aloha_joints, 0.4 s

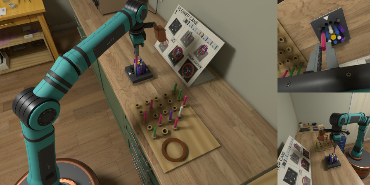R joints -37 13 69 0 98 37, 629 433 199, 0 0 -100, 0 100 0, 11. Camera 444 -363 861, 15 62 -77, 97 -24 0
[-0.652, 0.221, 1.201, 0.000, 1.715, 0.651, 0.10]

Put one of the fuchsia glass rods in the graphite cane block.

[-0.653, 0.204, 1.329, 0.000, 1.604, 0.653, 0.00]
